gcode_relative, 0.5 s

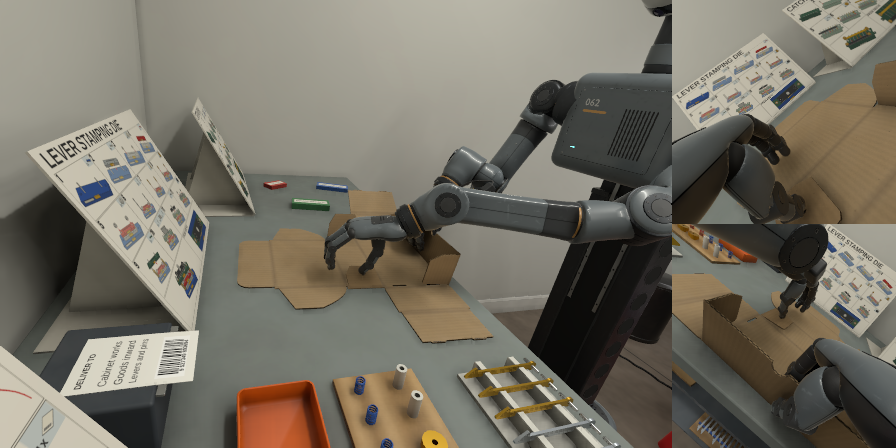R 551 -54 29, 1 9 -100, 100 7 2, 0, tips 17 37 122, 24 51 125, 6 49 123, -12 46 120. L 770 16 36, 25 -16 -95, -89 34 -29, 51, tips 18 -13 124, 27 -81 125, 6 -81 124, -16 -81 121. Base. Camera 1037 575 369, -35 -86 -38, -94 33 11

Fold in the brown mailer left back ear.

T2 G91 G1 X-11.2 Y24.1 Z60.7 A1.0 B1.0 C0.0 S51.8
